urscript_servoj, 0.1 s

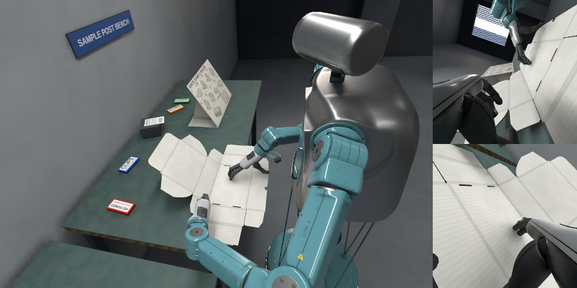R joints 6 17 -47 126 -5 -81 28, 333 -47 801, -2 -1 -100, 92 38 -2, 96, tips 15 -37 106, 21 130 107, 4 130 108. L joints 25 60 -39 98 130 -40 -112, 467 230 871, 49 -38 -78, 2 90 -43, 30, tips 16 -16 107, 16 -78 107, 6 -43 74. Torso joints 312. Base. Camera 171 713 1604, 29 -74 -61, -95 -29 -10
servoj([0.1110, 0.3003, -0.8132, 2.2046, -0.0893, -1.4169, 0.4907]) # right
rq_move(0) # right
set_thumb([0.015, -0.037, 0.106]) # right
set_index([0.021, 0.130, 0.107]) # right
set_middle([0.004, 0.130, 0.108]) # right
servoj([0.4297, 1.0553, -0.6745, 1.7033, 2.2669, -0.6929, -1.9626]) # left
rq_move(176) # left
set_thumb([0.016, -0.016, 0.107]) # left
set_index([0.016, -0.078, 0.107]) # left
set_middle([0.006, -0.043, 0.074]) # left
set_torso([0.312])
set_base([0.000, 0.000, 0.0000])

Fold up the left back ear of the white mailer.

servoj([0.1199, 0.2907, -0.8039, 2.1705, -0.0521, -1.4575, 0.4852]) # right
set_thumb([0.016, -0.036, 0.107]) # right
set_middle([0.002, 0.110, 0.117]) # right
servoj([0.4264, 0.9815, -0.6430, 1.6217, 2.2995, -0.7706, -2.0818]) # left
